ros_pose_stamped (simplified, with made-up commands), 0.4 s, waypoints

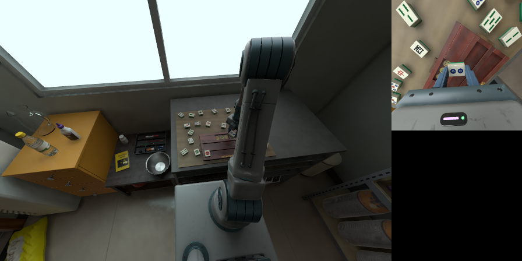R 451 -139 80, 0 1 -100, -80 -60 -1, 39. Base. Camera -2 142 735, 61 -7 -79, -11 -99 0
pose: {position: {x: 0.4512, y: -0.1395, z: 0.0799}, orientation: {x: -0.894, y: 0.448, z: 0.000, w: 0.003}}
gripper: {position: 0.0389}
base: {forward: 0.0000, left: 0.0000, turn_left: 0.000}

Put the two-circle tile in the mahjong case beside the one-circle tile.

pose: {position: {x: 0.3818, y: -0.0380, z: 0.0773}, orientation: {x: -0.771, y: 0.637, z: 0.003, w: 0.003}}
gripper: {position: 0.0291}
base: {forward: -0.0001, left: 0.0000, turn_left: 0.000}
